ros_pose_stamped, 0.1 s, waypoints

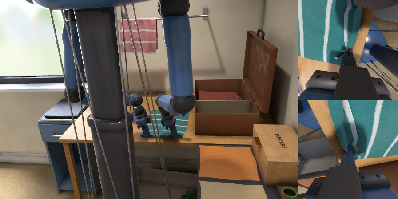R 289 -136 779, 10 -24 -97, 98 21 5, 2. L 258 20 778, 8 -18 -98, -98 -21 -4, 2. Base. Camera -895 -507 1516, 85 37 -38, 37 -93 -8
right_pose: {position: {x: 0.2891, y: -0.1360, z: 0.7787}, orientation: {x: 0.624, y: 0.770, z: -0.063, w: 0.114}}
right_gripper: {position: 0.0022}
left_pose: {position: {x: 0.2578, y: 0.0197, z: 0.7775}, orientation: {x: 0.774, y: -0.625, z: 0.088, w: 0.046}}
left_gripper: {position: 0.0023}
base: {forward: 0.0000, left: 0.0000, turn_left: 0.000}

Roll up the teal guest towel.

right_pose: {position: {x: 0.2903, y: -0.1354, z: 0.7871}, orientation: {x: 0.618, y: 0.775, z: -0.109, w: 0.079}}
right_gripper: {position: 0.0046}
left_pose: {position: {x: 0.2598, y: 0.0210, z: 0.7876}, orientation: {x: 0.777, y: -0.621, z: 0.051, w: 0.088}}
left_gripper: {position: 0.0047}
base: {forward: -0.0003, left: 0.0000, turn_left: 0.000}
